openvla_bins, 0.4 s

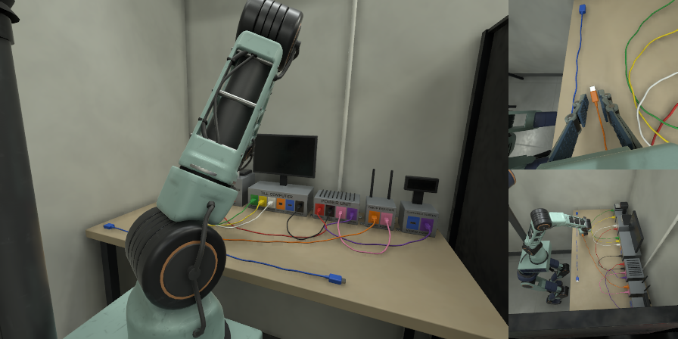R -182 168 774, -51 83 21, 11 -18 98, 26. Base. Camera 363, 2 -98 -19

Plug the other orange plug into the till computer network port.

124 144 132 128 128 128 48 128 128 128
